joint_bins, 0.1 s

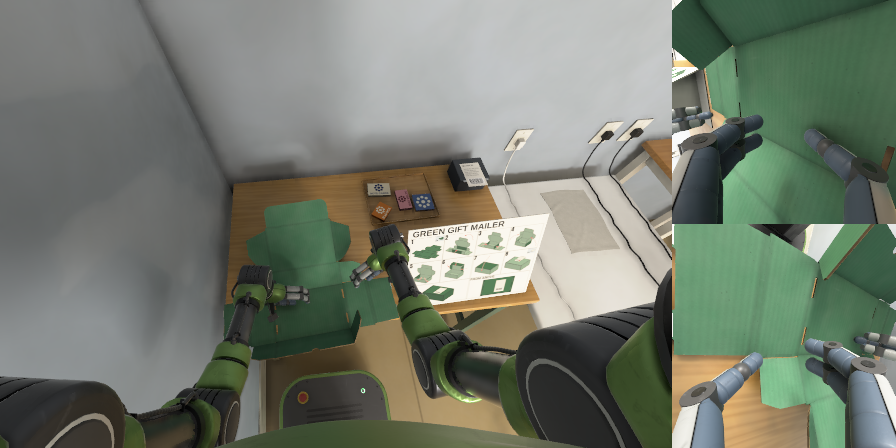R joints -6 5 72 -10 -74 -104, 450 -133 58, -19 46 -87, -33 80 50, 46, tips 0 -32 146, 12 31 147, -12 31 147. L joints -8 -3 74 0 -71 -82, 409 81 37, 0 -64 -77, 1 77 -64, 45, tips 0 31 145, 12 -31 147, -12 -31 147. Torso joints 833. Base. Camera 98 -9 1023, 51 -5 -86, -10 -99 0

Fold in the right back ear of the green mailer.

127 139 108 132 136 125 93 128 128 128 128 128 128 128 128 128 128 128 128 128 128 128 160 128 128 128 128 128 128 128 128 128 128 128 128 128
